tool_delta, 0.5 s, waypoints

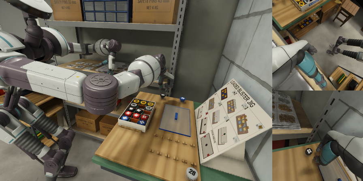R 219 406 851, -3 100 4, 90 1 44, 8, tips 21 38 153, 23 79 155, 9 54 93. L -280 368 1078, -73 67 13, -52 -68 52, 119, tips 21 14 152, 30 -130 154, 6 -130 154. Base. Camera 1352, 2 44 90, 100 -4 0

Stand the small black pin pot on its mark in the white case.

R501522500499500500501t500500500i500500500m500500500 L500500500500500500500 B500500500
